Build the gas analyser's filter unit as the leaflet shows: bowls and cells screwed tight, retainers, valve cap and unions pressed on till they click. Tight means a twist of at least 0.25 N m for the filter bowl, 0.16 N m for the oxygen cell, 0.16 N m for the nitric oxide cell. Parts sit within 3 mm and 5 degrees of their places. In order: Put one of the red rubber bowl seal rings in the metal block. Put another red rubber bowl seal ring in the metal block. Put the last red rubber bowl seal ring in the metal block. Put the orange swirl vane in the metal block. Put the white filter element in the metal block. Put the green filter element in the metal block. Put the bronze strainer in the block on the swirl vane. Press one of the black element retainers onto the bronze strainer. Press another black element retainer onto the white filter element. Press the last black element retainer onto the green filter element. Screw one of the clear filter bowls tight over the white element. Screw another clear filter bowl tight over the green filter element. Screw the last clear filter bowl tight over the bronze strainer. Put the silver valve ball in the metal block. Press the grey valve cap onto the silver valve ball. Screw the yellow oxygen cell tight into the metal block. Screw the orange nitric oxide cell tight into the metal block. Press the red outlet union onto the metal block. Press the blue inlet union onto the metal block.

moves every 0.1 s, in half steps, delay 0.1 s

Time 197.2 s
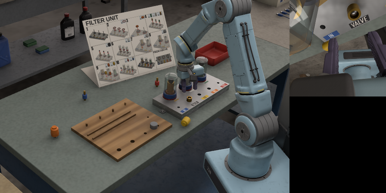C533 R544747637507599487589500546042e573637598

R418500414509498505500
R419500416509498505500
R418502414509498505500e475494460
R417508412509498505500
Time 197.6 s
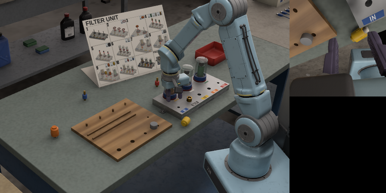C533 R527747619504600494588500547042e568634588

R422530419509496505500
R434548432506498504500
R455546453503498503500
R477532475
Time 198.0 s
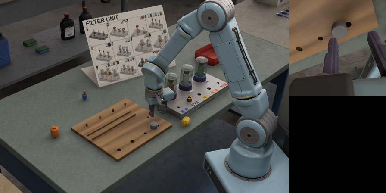C533 R512754602501600499587500549042e558636582

R492516490501500502500
hold
hold
hold
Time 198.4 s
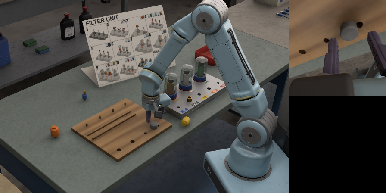C533 R511757600500600500587500549042e553638581

R504514499
R505528496
R506536498
R504532500
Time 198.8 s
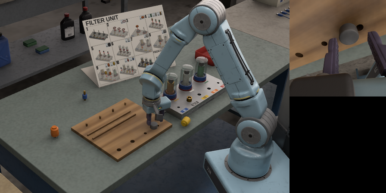C533 R511761599500600500587500549042e551639582

R503520501
hold
hold
R500500500500500500478
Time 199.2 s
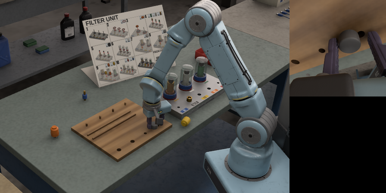C533 R512765599500600500587500549042e548642583

hold
hold
hold
hold
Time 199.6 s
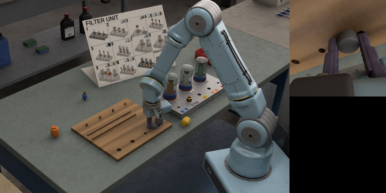C533 R512765599500600500587500549029e548642583

hold
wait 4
R503482501
R507460506500498500500
R526434526500494500500
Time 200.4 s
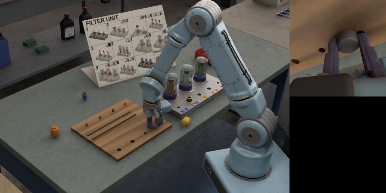C533 R512764600500600500587500549029e549641583

R546424550500490500500
R568444574500486500500
R583476589499482498500
R589496598499480498500
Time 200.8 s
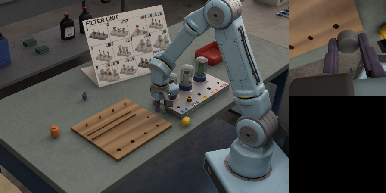C533 R521750610499600500584500555029e564634583

R591500597502478499500
R590500595502478499500
R581502590502482499500e545508547
R565508571502486499500
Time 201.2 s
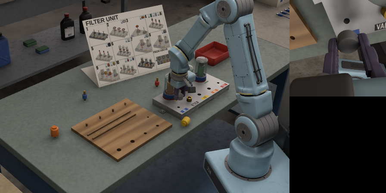C533 R540749631500600500574500568029e574634592

R542514546500490500500
R516524519
R505530507
R500520500
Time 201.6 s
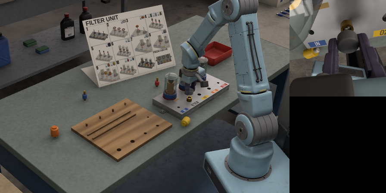C533 R549752642499600500568501573029e579636600

hold
hold
hold
R500504500
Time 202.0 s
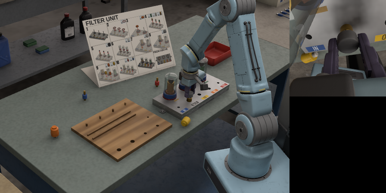C533 R550755642500600500568500573029e578637602

R502508499502500499500
R502512499
R500512500
R500514500
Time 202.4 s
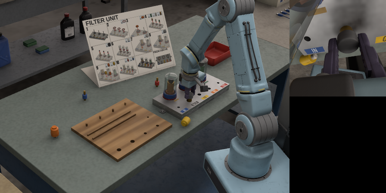C533 R550757642500600501568499573029e577638603

R500514500
R500516500
R500514500
R500510500
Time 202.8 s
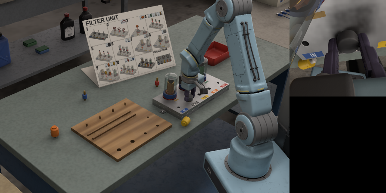C533 R550760642500600501568499573029e576639605

R500508500
R500504500
R500502500
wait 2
R499500498500500500514
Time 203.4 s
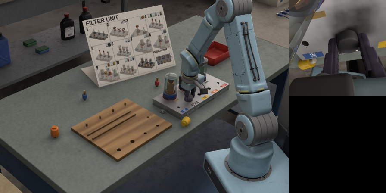C533 R550760642500600501568500573029e576639605

R497500499500500500509
hold
hold
hold
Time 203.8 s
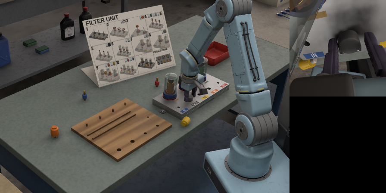C533 R549760642500600501568500573038e575639605

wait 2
R500482500
R499462498500500500504
R500448496501502502500
R500450494503508503500
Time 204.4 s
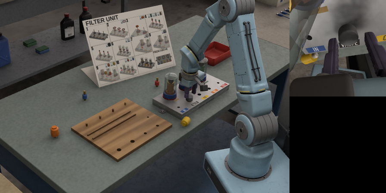C533 R549754642500600501568500573041e577637602

R492468480509526507500
R485488463515544511500
R484500461517546510500
R489500468516540507500
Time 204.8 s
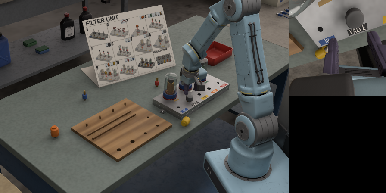C533 R548748636495599510583499555042e579632592

R489500472514538507500
R490500470514538507500
R491500471515536505500e473494459
R490502476513532501500e469498461
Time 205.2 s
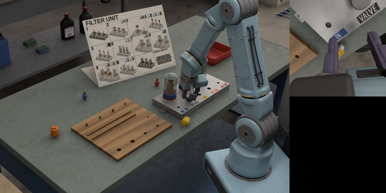C533 R546748630495597523596498529042e574630582

R492502480511530500500e465502462
R490502480511530500500e462504459
R492502480511530500500e461504457
R492502480511528500500e462506459
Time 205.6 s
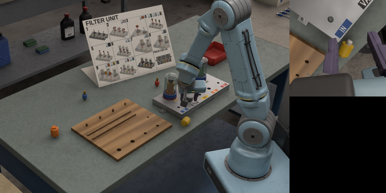C533 R544749625501595532600497507042e567630573

R493500481513528499500e464508458
R492506475514534499500e455514453
R495512465517542495500e441522444
R497516460519546494500e433530434
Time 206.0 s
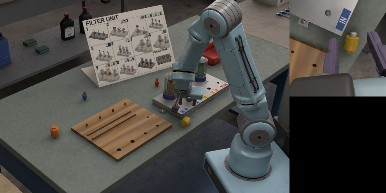C533 R542749620510591541598497483042e559632563

R500520463517542495500e433536441
R500530474511532496500
R501528487505518496500
R500516496
